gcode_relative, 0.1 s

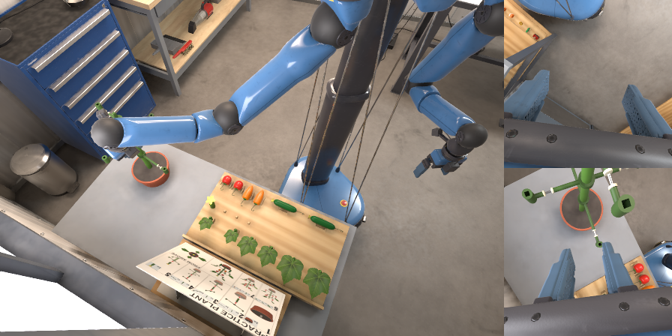R 171 -820 409, -41 -13 -90, -63 76 17, 37. L 274 216 244, 0 0 -100, 0 100 0, 94. Base. Camera 703 -471 1158, -49 3 -87, 10 100 -2

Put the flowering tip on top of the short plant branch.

T1 G91 G1 X5.8 Y12.7 Z-17.5 A-0.2 B1.1 C-0.5 S36.8
